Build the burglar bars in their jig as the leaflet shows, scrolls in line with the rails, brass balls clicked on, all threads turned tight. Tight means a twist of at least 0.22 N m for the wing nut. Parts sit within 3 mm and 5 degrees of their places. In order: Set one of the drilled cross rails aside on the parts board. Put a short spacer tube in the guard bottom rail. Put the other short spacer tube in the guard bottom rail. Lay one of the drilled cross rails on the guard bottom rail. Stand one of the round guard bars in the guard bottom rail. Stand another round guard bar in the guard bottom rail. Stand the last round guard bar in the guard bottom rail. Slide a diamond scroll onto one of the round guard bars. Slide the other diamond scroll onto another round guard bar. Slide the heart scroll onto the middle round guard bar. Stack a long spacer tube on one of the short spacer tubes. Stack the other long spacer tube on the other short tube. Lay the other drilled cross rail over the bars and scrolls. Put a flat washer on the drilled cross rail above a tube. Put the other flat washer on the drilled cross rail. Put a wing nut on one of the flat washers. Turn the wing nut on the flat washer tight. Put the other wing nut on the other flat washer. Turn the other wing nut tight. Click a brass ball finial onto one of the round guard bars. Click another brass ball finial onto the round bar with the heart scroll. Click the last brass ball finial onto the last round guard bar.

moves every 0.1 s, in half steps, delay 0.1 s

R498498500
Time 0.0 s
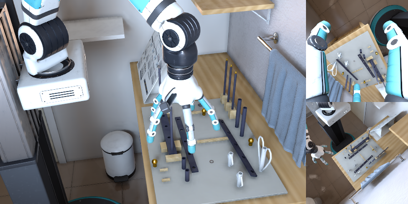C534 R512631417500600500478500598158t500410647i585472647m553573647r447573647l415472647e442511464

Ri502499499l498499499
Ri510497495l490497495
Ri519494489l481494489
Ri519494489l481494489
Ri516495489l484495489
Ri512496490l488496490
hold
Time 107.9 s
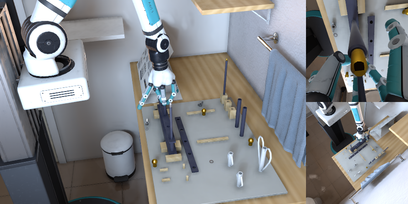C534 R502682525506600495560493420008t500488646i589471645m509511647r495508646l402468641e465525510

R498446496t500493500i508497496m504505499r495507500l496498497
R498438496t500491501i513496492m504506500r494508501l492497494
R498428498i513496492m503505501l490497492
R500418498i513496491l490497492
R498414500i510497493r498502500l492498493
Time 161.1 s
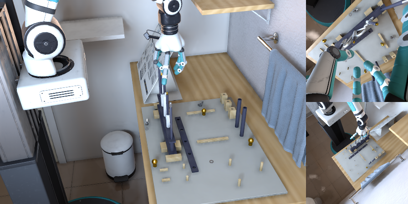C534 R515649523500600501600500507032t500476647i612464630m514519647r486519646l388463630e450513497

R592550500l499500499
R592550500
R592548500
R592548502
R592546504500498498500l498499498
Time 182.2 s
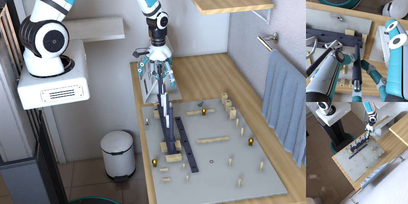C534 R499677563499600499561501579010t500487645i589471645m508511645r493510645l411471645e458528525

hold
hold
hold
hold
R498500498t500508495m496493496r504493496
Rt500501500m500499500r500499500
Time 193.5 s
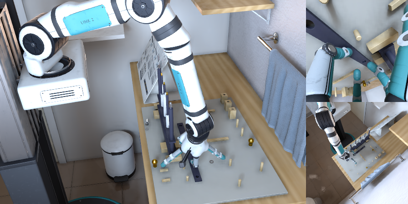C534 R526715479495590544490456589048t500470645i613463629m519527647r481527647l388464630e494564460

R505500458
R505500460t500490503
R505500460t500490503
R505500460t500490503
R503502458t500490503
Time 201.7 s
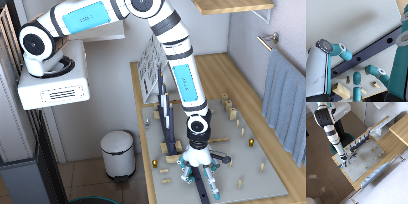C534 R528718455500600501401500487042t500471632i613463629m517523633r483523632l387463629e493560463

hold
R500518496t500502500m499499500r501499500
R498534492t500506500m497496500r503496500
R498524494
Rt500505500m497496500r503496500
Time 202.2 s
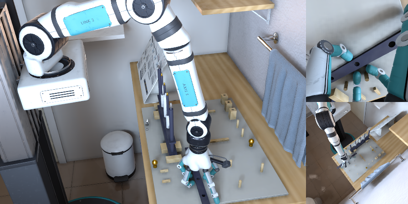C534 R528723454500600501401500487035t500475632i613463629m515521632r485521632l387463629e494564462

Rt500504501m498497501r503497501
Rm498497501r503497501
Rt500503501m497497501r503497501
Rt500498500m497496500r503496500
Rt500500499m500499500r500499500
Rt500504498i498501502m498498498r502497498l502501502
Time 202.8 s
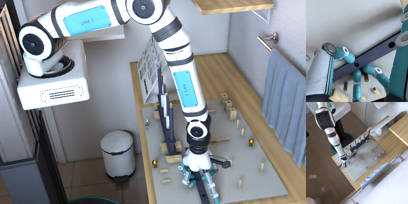C534 R528722454500600501401500487026t500478632i613463629m512516632r489516632l387463629e494564462

Rt500509495i494502505m497496496r503496496l505502504
Rt500510494m496494495r504494495l506502505
Ri494502505r504493495l506502505
Ri494502505m497493496l506502505
Rl506502505
Ri494502505
R498500500
R502488502i494502505r502492496l506502505
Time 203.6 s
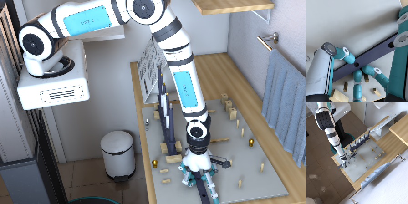C534 R529723454501600501401501487024t500480632i608465633m511517632r490517632l393465634e494564462

R512472506500498502500
R534458513500496502500t500509494i494502505m498492495l506502504
R555452521502496500500i494502504
R569446528502494500500
R573446536502494500500i498501501m499493496r501492495l504501503
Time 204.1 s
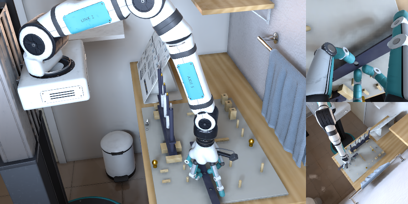C534 R538714457500600501401500484023t500479633i600468640m510516632r490516632l401468640e494559467

R573452542502494500500i497501502l506502503
R571456550502494500500t500510493i496501502m500493496l505501503
R568464558502496500500l501500500
R560476566502496500500r500492495l502501501
R546502571502496500500i497501501l502501501
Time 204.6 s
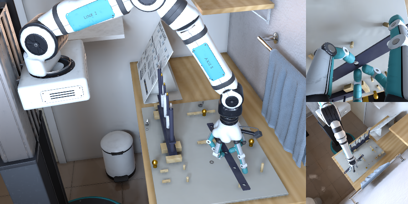C534 R558703471499600503402500479023t500479633i594469643m510516632r490516632l406469643e496561477

R532528569
R515556554t500510492i497501501m501492496l502501501
R503570534i497501501l502501501
R496564514
R496544504r499492496l502500501
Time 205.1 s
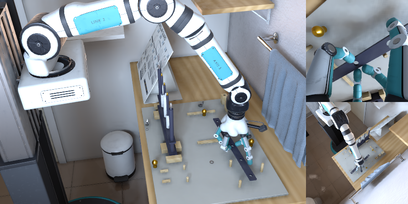C534 R564716486498600503403499478023t500479633i590471644m511516632r490516632l409471644e500575484

R498520500
R496508498
hold
hold
R496506496t500508494i498500501m500495498r500495498
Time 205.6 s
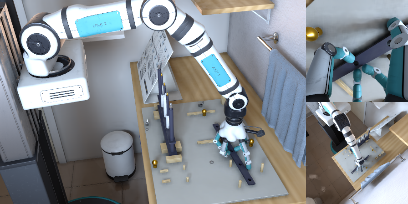C534 R564720486500600502402501478023t500479633i592471643m511516632r490516632l410470645e501577484

R496508496t500503498i499500500m500498499r500498499
R496506496t500499500i500499500m500501500r499500500
R494500496
R484480494504496504500t500498500m501501499r499501499
R474458493504490502500t500498500i499500501m501501500r499502500
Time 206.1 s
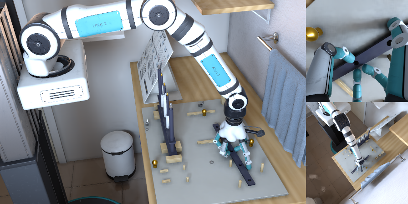C534 R564720486500600502403501477025t500478633i592470643m511516632r489516632l410470645e500575484

R466446493502468500500t500497499i504499498m503503500r498504500l495498497
R464448495502446500500t500494500i510497494m505506501r495506501l488497493
R476462497502436500500t500494500i513496492m505506501r495506501l484495490
R490474498500434498500i512496492m504505501l485496489
R500484500500432498500i509497494l489497492
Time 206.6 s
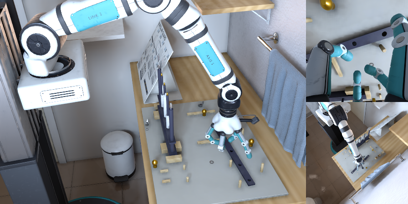C534 R557708485500600504421502439039t500471633i602467638m516522632r485522632l398466638e497562483

R504488500500432498500i507497494l492498493
R506490500500432498500i506498495r499501500
R508492500502432498500i505498496l497499497
R510496500502432498500
R508500500500434498500
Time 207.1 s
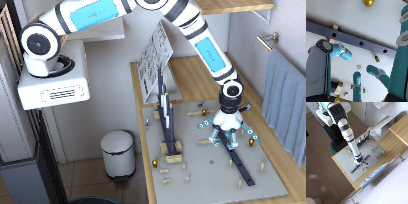C534 R558705485500600504474503403043t500470633i612464630m517524633r483524633l388464630e497562483

R508502500500434498500
R508504502500432498500
R508506500500432498500
R510506500502432498500
R508508500502432498500
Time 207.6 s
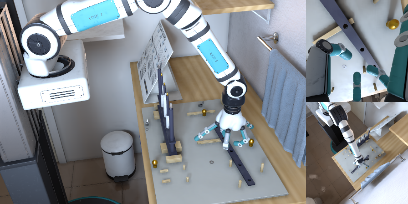C534 R561707486499600503538503408043t500470633i613463629m517524633r483524633l387464629e498565483

R506510500500432496500
R506512500500434496500
R506514502502434498500
R504516500502432498500
R504516500500432496500
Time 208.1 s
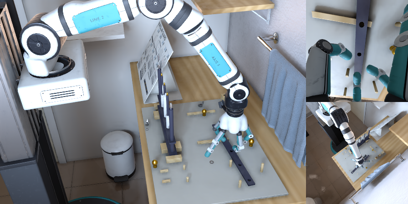C534 R564711486499600504586503449043t500470633i613463629m517524633r483524633l387464629e499570483

R504516500500432496500
R502518500500432498500
R500520498500434498500
R500520500502440498500
R498512500502462498500
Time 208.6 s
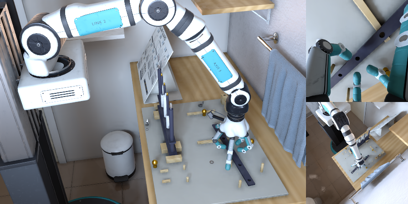C534 R565716486499600503599500511043t500470633i613463629m517524633r483524633l387464629e500575484

hold
hold
hold
hold
R500516502t500505500m498497500r502497500
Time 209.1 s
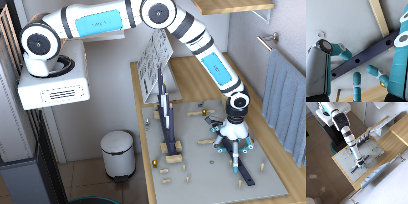C534 R564717486499600504598500522043t500470633i613463629m517524633r483524633l387464629e500575483

R502532504t500506500m497496500r503496500
R500524502t500506500m497496500r503496500
R500506500t500505500m497496500r503496500
Rt500505500m497496500r503496500
Rt500505500m497496500r503496500
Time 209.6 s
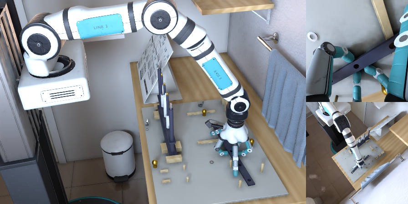C534 R565722487499600504598500522029t500478633i613463629m513519633r487519633l387464629e501580484

Rt500502500m497496500r503496500
Rt500503497m498497498r502497498
Rt500510492i497501502m495492493r505492493l504501504
Rt500516487i494502505m492488489r508488489l506502505
Rt500518486i494502505m491486488r509487488
Ri494502505r508487490l506502505
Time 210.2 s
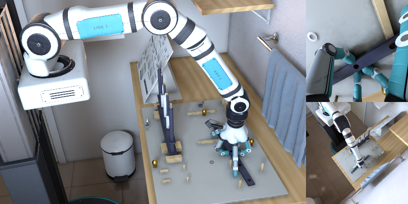C534 R565722487499600503598500522021t500481632i608465633m509516631r491516631l389464631e501580484

R498496500500500500500i494502505m494486490r506487491l506502505
Ri494502505m496486491r504487492l506502505
Ri494502504r503487492l506502505
R498494500t500518486i494502504l506502505
R498472500i494502504m497486491l506502505
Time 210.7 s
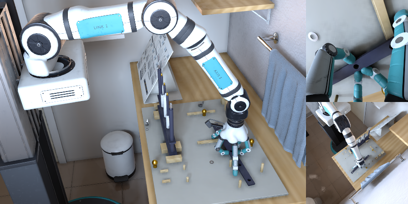C534 R565722487499600503598500522020t500481632i601467639m508516631r492516630l392465633e501580484

R496444502i493502504r503486492l506502505
R486418508t500518485i493502504r502486492l506502504
R474404519502498500500l506502504
R465402527i495502503m498486492l507502504
R457410531l507502504
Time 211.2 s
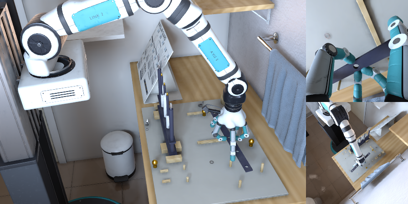C534 R560701491500600504597499523020t500481633i593470644m508515631r492515631l401468640e495559486

R451416537i497501501r502486492l507502504
R447420539m498485491l507502504
R443422539
R439426540500502502500
R437428540t500519484m499485491r501486492l503501501
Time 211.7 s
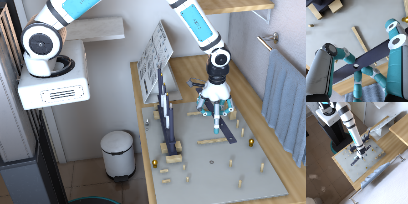C534 R545680502500600504597500522020t500481633i589471645m509515631r492515631l409471645e482537492

R435432540498502500500
R433434542
R429434542500502502500
R427436538500504502500t500518484m499485492r500485492
R427440538500504500500
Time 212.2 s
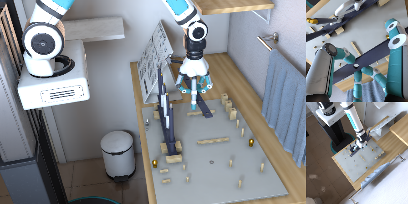C534 R526662513500600502598500520020t500481633i589471645m509515631r491515631l412471645e464520496

R423446538500504500500
R421454538498506502500
R425474534498506502500m500485491r499485492
R435498528498506500500
R456520517498506500500
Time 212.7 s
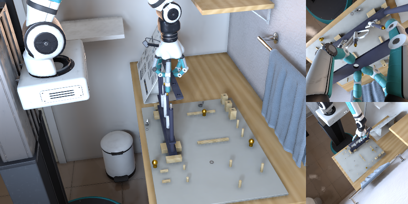C534 R506654523501600500599499515020t500481633i589471645m509515631r491515631l412471645e447512498

R478534507500506502500
R492524500t500519483m501485492
hold
hold
Rm502485492r498486493
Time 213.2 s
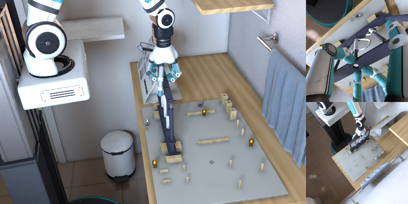C534 R503659525500600500599500512020t500480633i589471645m509515631r490515631l412471645e450513500

hold
hold
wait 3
R498496496
Rm503485493r497485493
hold
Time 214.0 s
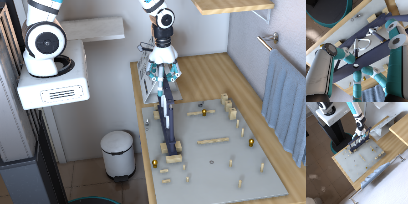C534 R503659524500600500599500512020t500480633i589471645m509515631r490515631l412471645e450513500

hold
R502502496498500500500
R504506494496498500500
R502506496
R500506498
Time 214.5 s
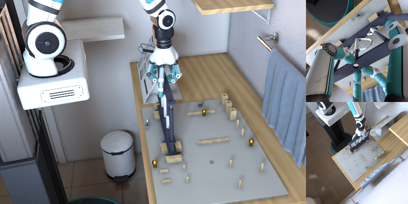C534 R504661524499600498599501513021t500480633i589471645m510515632r490515632l412471645e452514501

R498508498
R498508498t500519482m504484492r496485493
R498510498
R498510498
R498506498
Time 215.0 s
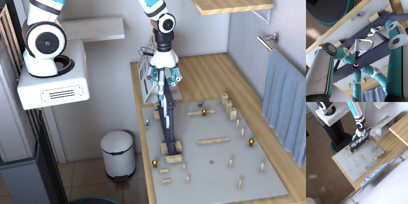C534 R504665524499600498599501513021t500480633i589471645m510514632r490514632l412471645e454516502

hold
hold
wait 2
R500498496
R500502496
R500504498
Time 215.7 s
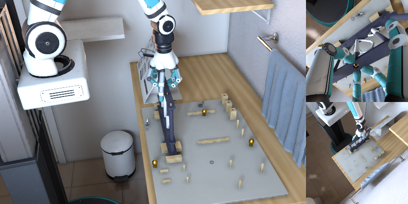C534 R504666524500600498599501513021t500480633i589471645m511514632r489514632l412471645e455516502

R500504498m504485493r496486493
R498504498
R498502496
hold
R502498498
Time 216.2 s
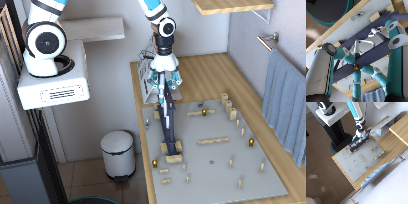C534 R504667524500600498599501513022t500480632i589471645m511514632r489515632l412471645e456517503

hold
R498498500
R494498500
hold
R496498496
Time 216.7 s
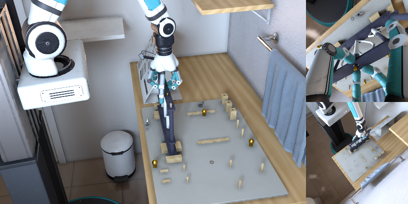C534 R504668524500600498599501513022t500480632i589471645m511515632r488515632l412471645e457518503

R498496494
R500496494
R502496494
R500498496
R498498498
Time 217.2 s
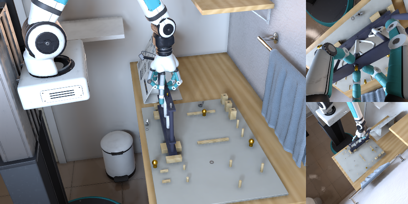C534 R504668524500600498599501513022t500480632i589471645m512514632r488515632l412471645e457518503

R498498500
hold
R500498498
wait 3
R498500498t500511492m499493496r501494497
Rt500499500m500499500r500499500
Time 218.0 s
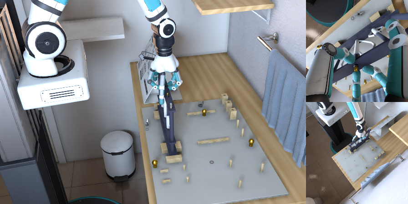C534 R504668524500600499599501513022t500480632i589471645m512514632r488514632l412471645e457518503

Rm501500500r499500500
R498494498m501500500r499500500
R496472496t500501499m502500500
R492444496m501500500r499500500
R474426497
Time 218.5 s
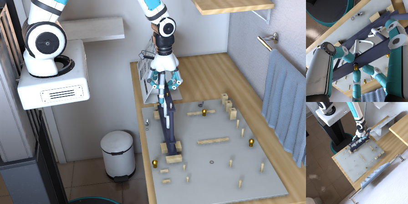C534 R504665524499600498599501513026t500478633i589471645m512516633r488516633l412471645e452515501

R454428497502502500500i508498496m500501500l492497496
R436464498i515495491m500501500r500501500l487496493
R426508498i516495490l487496492
R430548500502500500500i515495490l487496491
R438574502i510497493l489496492
